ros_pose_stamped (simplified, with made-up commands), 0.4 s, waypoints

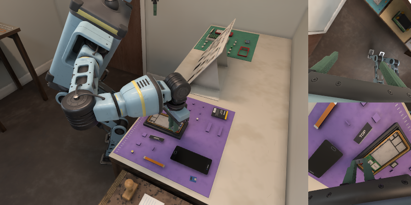R 413 -488 66, 1 2 -100, -53 85 1, 18. L 346 429 208, 0 0 -100, 0 -100 0, 110. Base. Camera 332 -1022 689, 0 74 -68, 100 0 0
right_pose: {position: {x: 0.4130, y: -0.4882, z: 0.0656}, orientation: {x: -0.278, y: 0.961, z: 0.008, w: 0.007}}
right_gripper: {position: 0.0175}
left_pose: {position: {x: 0.3456, y: 0.4289, z: 0.2085}, orientation: {x: -1.000, y: 0.000, z: 0.000, w: 0.000}}
left_gripper: {position: 0.1100}
base: {forward: 0.0000, left: 0.0000, turn_left: 0.000}

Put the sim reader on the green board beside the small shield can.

right_pose: {position: {x: 0.4140, y: -0.4619, z: 0.0582}, orientation: {x: -0.506, y: 0.862, z: 0.009, w: 0.016}}
right_gripper: {position: 0.0154}
left_pose: {position: {x: 0.3454, y: 0.4289, z: 0.2085}, orientation: {x: -1.000, y: 0.000, z: 0.000, w: 0.000}}
